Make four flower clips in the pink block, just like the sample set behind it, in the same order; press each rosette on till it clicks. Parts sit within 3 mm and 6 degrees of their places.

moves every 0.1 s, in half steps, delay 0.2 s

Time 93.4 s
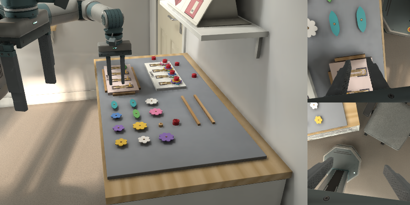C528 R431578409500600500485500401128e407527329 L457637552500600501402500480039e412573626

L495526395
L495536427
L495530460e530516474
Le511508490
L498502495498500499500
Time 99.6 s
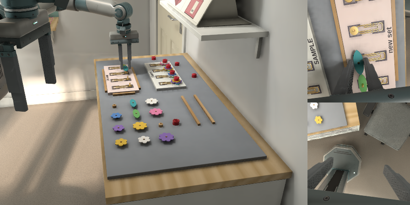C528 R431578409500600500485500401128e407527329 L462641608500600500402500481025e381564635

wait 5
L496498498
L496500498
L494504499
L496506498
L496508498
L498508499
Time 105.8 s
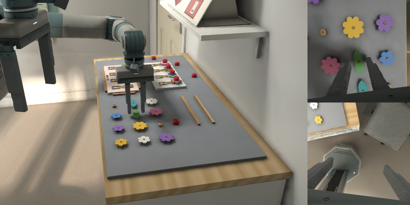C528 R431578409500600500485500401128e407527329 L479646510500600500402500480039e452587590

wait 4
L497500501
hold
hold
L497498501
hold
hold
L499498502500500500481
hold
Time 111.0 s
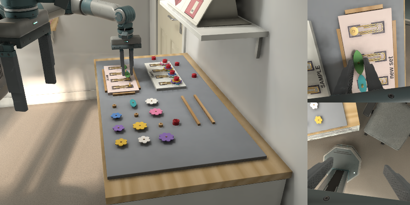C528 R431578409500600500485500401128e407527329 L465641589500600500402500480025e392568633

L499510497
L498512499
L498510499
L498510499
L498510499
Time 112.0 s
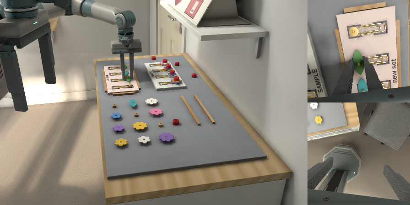C528 R431578409500600500485500401128e407527329 L465646589500600500402500480025e393569633

hold
L498498499500500500510
hold
hold
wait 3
L497476496
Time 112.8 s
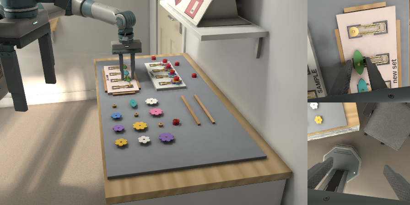C528 R431578409500600500485500401128e407527329 L465646589500600500402500480035e393569633

L499456488
L506448456
L512456419
L516474388
L518486375e597526464
L518494369
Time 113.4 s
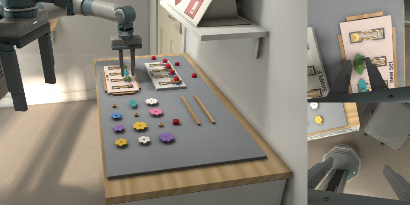C528 R431578409500600500485500401128e407527329 L466639583500600500402500480035e397569632

L518496369500498500504
L518498369
L517500368
L517504371
L517510377
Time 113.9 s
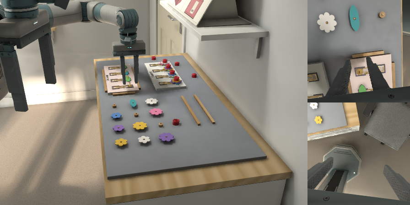C528 R431578409500600500485500401128e407527329 L471638556500600500402500480039e418575622

L514520402
L508526433
L502522463
hold
hold
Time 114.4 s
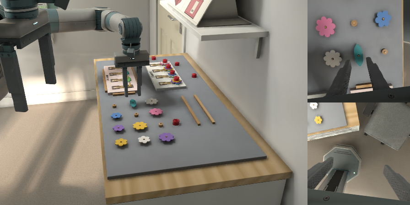C528 R431578409500600500485500401128e407527329 L475641533500600500402500479039e437582608

hold
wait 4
L497498501
hold
hold
hold
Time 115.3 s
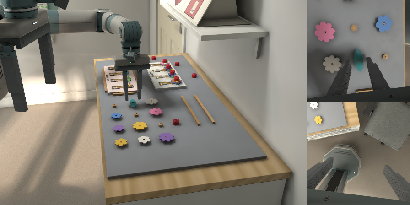C528 R431578409500600500485500401128e407527329 L475643531500600500402500479039e438583607

L499510502
L499520502501502498500
L497526501
L497524501e496506503
L498516499498502499500
hold
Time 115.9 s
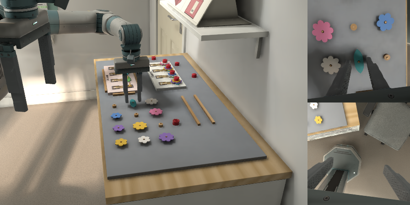C528 R431578409500600500485500401128e407527329 L475646532500600500402500480039e437584607

hold
hold
hold
L497498501500500500481
hold
hold
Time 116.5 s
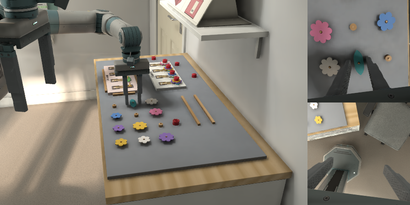C528 R431578409500600500485500401128e407527329 L475648532500600500402500481039e437584608

L498498499
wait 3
L497474501
L496452509
L492440540
L486446580
L482464611
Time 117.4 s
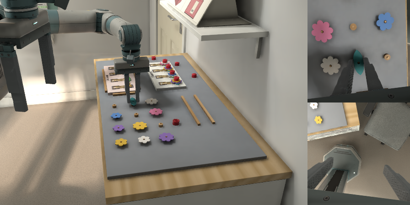C528 R431578409500600500485500401128e407527329 L475645532500600499402500481025e437583608

L480482630
L480496635502500501500
L480504630
L482512607
L485516577
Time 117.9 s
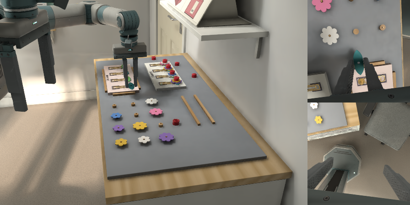C528 R431578409500600500485500401128e407527329 L472638554500600499402500481025e420576621

L490514544
L495506520
hold
hold
hold
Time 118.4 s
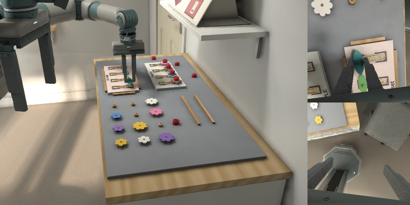C528 R431578409500600500485500401128e407527329 L469641570500600500402500481025e407573628

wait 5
L499498497
hold
hold
hold
hold
L496500498
L496502498
L496506498
L498508499
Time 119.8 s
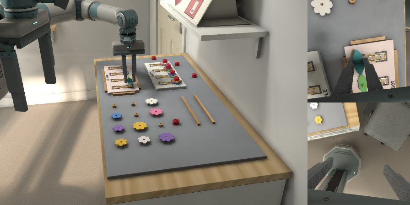C528 R431578409500600500485500401128e407527329 L469641570500600500402500481025e407573628

L498510499
L498512499
L498512499
L498512499
L498512499
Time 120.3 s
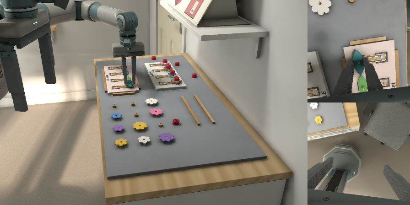C528 R431578409500600500485500401128e407527329 L469643570500600500402500481025e407574628

L498510499
L498506499
hold
hold
hold
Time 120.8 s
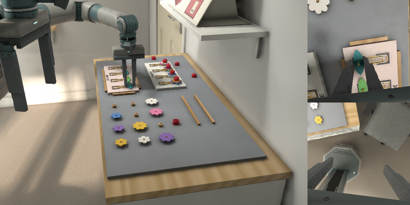C528 R431578409500600500485500401128e407527329 L469646570500600500402500481025e407574628

L498498499500500500510
hold
hold
hold
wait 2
L498474495
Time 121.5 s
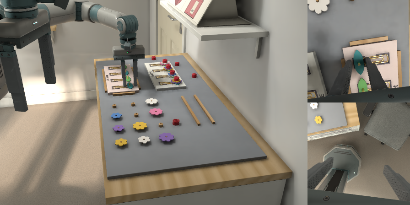C528 R431578409500600500485500401128e407527329 L469646570500600500402500481035e407575628

L502454486501498498500
L520446454501490498500e548500479
L537458418500484500500e588510456
L553474390500478500500
L560488376500476500500
L560496374500474500500
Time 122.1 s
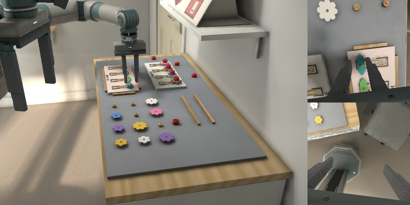C528 R431578409500600500485500401128e407527329 L472639564500600500403500477035e413574625

L559496373500474500527
L559496373500474500500
L560498371500474500500
L559504373501476498500
L555510380499476497500e583514396
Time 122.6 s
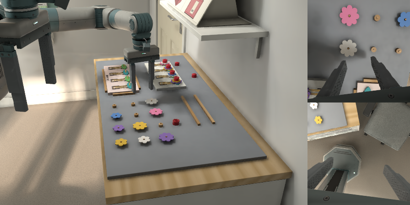C528 R431578409500600500485500401128e407527329 L485638538500600500409500459062e438580607

L544522404499482497500
L530528432498486499500
L515524465
hold
L501504498
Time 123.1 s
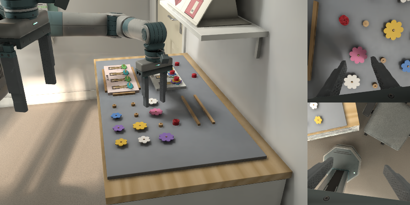C528 R431578408500600500485500401128e407527329 L497641515500600500416500445062e455584588

L498500499
hold
hold
L498508499
L497518501
L497524501
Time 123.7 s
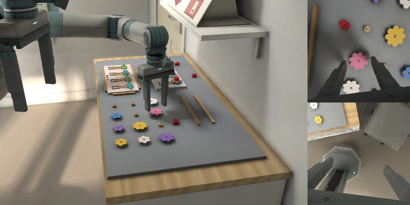C528 R431578409500600500485500401128e407527329 L498643513500600500417500444062e455585586

L499524502501500498500
hold
hold
hold
hold
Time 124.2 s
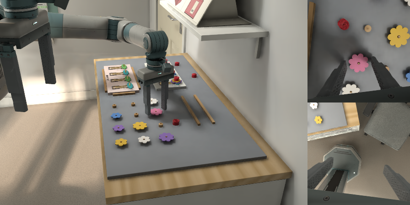C528 R431578409500600500485500401128e407527329 L498647513500600500417500444062e455587586

hold
hold
L497498501
hold
hold
L497498501500500500483
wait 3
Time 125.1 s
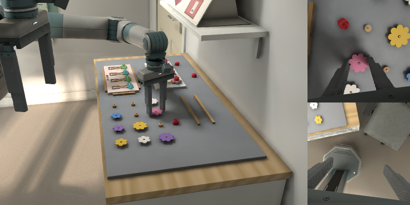C528 R431578409500600500485500401128e407527329 L498647513500600500417500444049e455587587

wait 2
L497474501
L497452507
L487434536
L474436572
L463454604
L455474622
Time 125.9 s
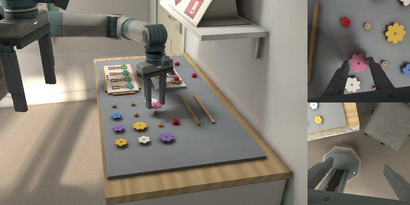C528 R431578408500600500485500401128e407527329 L497640516501600500417501444049e454584588

L453492631
L452496632
L452498632
L452498632e398474584
L452498632e398470575
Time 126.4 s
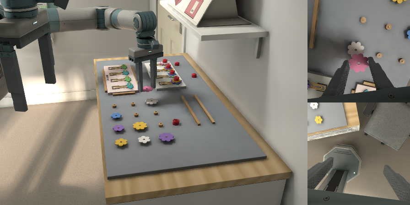C528 R431578409500600500485500401128e407527329 L488636542501600500417501444049e438580608

L455498631
L452498632
L452498632
L452496632
L453496631
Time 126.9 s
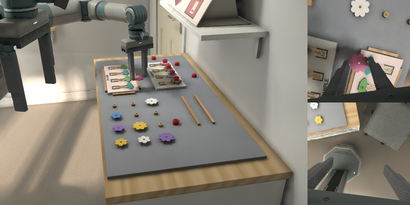C528 R431578409500600500485500401128e407527329 L478636570500600500417500444049e415574624

L453496631500502500500
L453498631
L452498632
L452498632
L454502629
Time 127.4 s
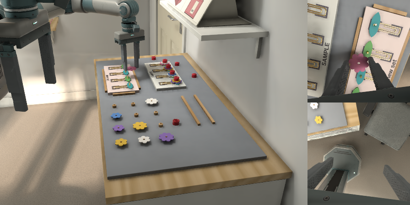C528 R431578409500600500485500401128e407527329 L468636598500600499416500445049e392567633

L456508623
L464518598e455488505
L473524571
L484520539
hold
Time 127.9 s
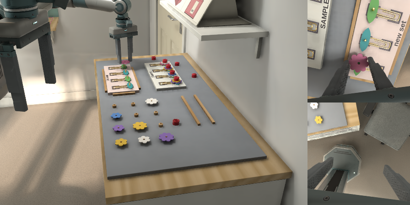C528 R431578409500600500485500401128e407527329 L459638624500600499416500445048e376561635

hold
hold
hold
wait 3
L500496496
hold
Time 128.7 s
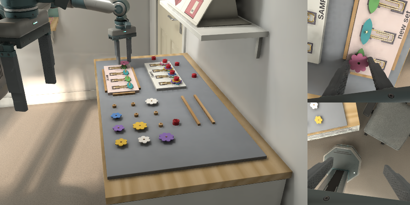C528 R431578409500600500485500401128e407527329 L458640627500600500416500445048e374561635

hold
hold
L496498498
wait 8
L498498499500504500500
L498500499500510500500
L496504498500512500500
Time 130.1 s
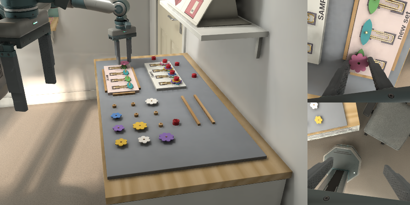C528 R431578409500600500485500401128e407527329 L458640627500600500416500445048e374561635

L496506498
L496508498
L498508499
L499510497
L499510497
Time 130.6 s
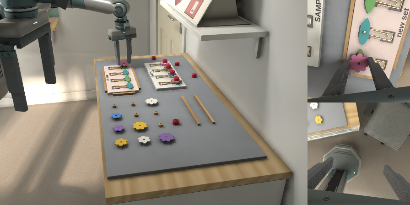C528 R431578409500600500485500401128e407527329 L458642627500600500413500450048e374561635

L498510499
L498508499
L498506499
hold
hold
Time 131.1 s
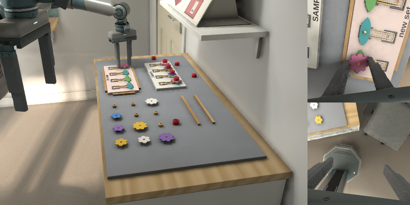C528 R431578409500600500485500401128e407527329 L458644627500600500413500450048e375561635

hold
L496498498500500500510
hold
hold
hold
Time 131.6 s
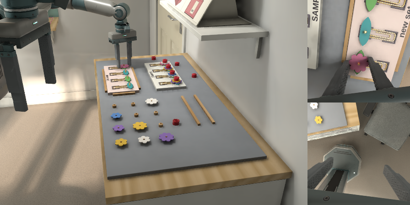C528 R431578409500600500485500401128e407527329 L458645627500600500413500450053e375561635

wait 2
L499474497
L501452489
L506442456501498498500
L510448418500494500500
L517466386500492500500
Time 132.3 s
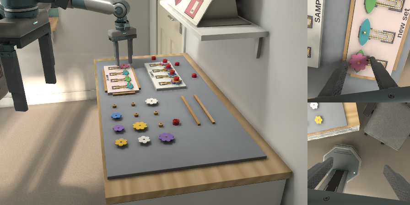C528 R431578409500600500485500401128e407527329 L458641626500600500413500450058e374561635

L522480371500490500500
L523492365500490500500
L522496362500490500504
L522498362500490500500
L522498362500490500500
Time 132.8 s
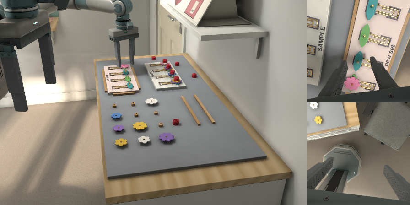C528 R431578409500600500485500401128e407527329 L463635602501600500417501445058e382563635

L521498364500490500500
L522498362497490501500e605532466
L520498361497490501500e609532457
L522496362500490500500e615530449
L521496364500492500500
